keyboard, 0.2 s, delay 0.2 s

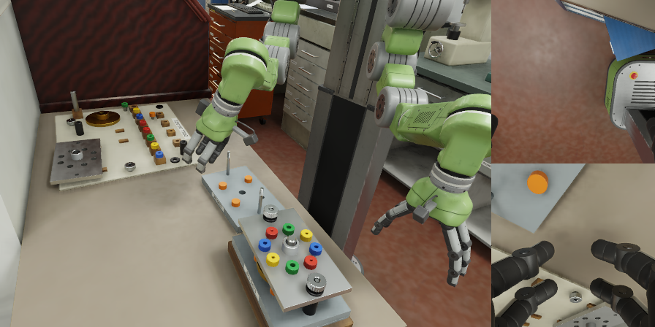R -74 410 658, -34 93 16, -41 1 -91, 29, tips 18 -22 147, 18 22 146, -18 22 146, -18 -22 147. L 350 447 448, 0 100 0, -64 0 77, 126, tips 18 74 147, 18 -74 147, -18 -74 147, -18 74 147. Base. Camera 520, 4 53 84, 100 -7 0

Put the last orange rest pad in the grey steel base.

R> a37 f3 w31 q8 j1 x1
